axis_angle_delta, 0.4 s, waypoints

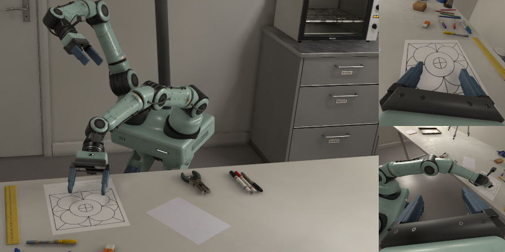R 291 -64 1177, 4 84 -55, 95 14 28, 94. L 700 241 934, 76 42 -50, 49 -87 1, 89. Camera 1875 1197 1826, -81 -43 -41, -49 87 7

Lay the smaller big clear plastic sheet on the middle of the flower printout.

left position: -1.7 -1.0 4.0; rotation: -0.25 0.97 -0.06 1.4; gripper: 9.4
